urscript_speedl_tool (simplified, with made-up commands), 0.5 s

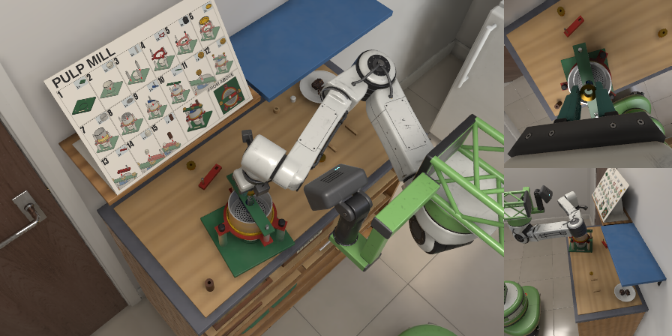R -1 1095 626, -11 97 23, 90 0 44, 30. Base. Camera 1359, 0 85 53, 100 0 0

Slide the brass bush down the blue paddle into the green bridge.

speedl(in_tool([-0.006, -0.001, 0.019, 0.00, 0.00, 0.00]), a=5)
rq_move(255)
set_base([0.000, 0.000, 0.000])
